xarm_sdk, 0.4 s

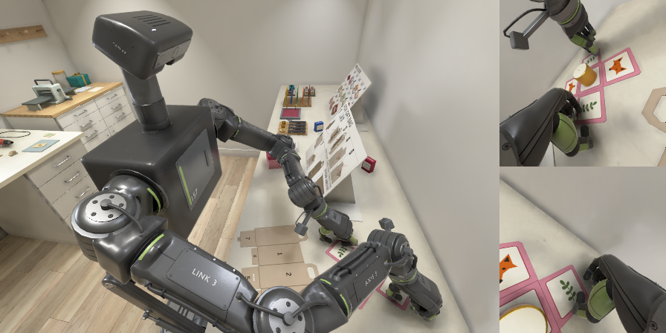R 635 -69 -3, -7 -6 -100, 99 -9 -6, 14, tips 17 26 106, 17 67 107, 6 43 74, -10 40 66, -21 39 60. L 475 75 -1, 9 10 -99, -98 17 -7, 14, tips 17 -26 106, 17 -68 108, 6 -43 74, -10 -40 66, -21 -39 60. Base. Camera 359 -408 641, -24 77 -59, 97 24 -7
right.set_servo_cartesian([634.7, -68.8, -2.8, -176.5, 4.0, 85.3])
right.set_gripper_position(122)
right.move_thumb(17.3, 26.2, 106.2)
right.move_index(17.3, 67.0, 107.4)
right.move_middle(5.9, 43.1, 74.4)
right.move_ring(-9.6, 40.0, 66.1)
right.move_little(-21.5, 39.4, 60.0)
left.set_servo_cartesian([475.2, 75.1, -1.3, -175.8, 6.4, -99.4])
left.set_gripper_position(127)
left.move_thumb(17.1, -26.3, 106.2)
left.move_index(17.1, -67.8, 107.5)
left.move_middle(6.1, -43.4, 74.3)
left.move_ring(-9.9, -40.0, 66.2)
left.move_little(-21.4, -39.5, 59.5)
base.move(0.0, 0.0, 0.0)

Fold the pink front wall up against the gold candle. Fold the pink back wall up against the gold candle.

right.set_servo_cartesian([633.6, -67.8, -5.6, -176.5, 3.9, 85.3])
right.set_gripper_position(121)
right.move_index(17.4, 67.8, 108.0)
right.move_middle(5.8, 43.1, 74.1)
right.move_ring(-9.6, 40.1, 65.4)
right.move_little(-21.3, 39.4, 59.5)
left.set_servo_cartesian([476.0, 73.3, -4.3, -175.8, 6.3, -99.4])
left.set_gripper_position(129)
left.move_thumb(16.8, -26.1, 106.1)
left.move_index(16.7, -68.0, 107.6)
left.move_middle(6.1, -43.5, 74.0)
left.move_little(-21.2, -39.5, 59.7)
